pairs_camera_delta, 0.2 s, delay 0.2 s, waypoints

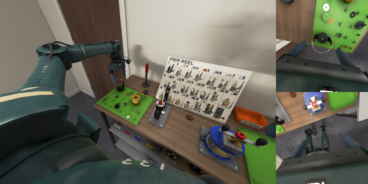R 296 93 146, 0 77 64, 80 39 -46, 110. L -137 -106 695, 0 76 65, -53 55 -65, 102. Base. Head 37 40. Camera 482, 0 -77 -64

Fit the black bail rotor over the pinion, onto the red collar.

R: position x=+0 y=+0 z=+0 | L: position x=+0 y=+3 z=+3 rotation rx=+0.1 ry=+0.0 rz=+0.0 | base forward=+0 left=+0 turn_left=+0.0 | head pan=-0.1 tilt=+0.0
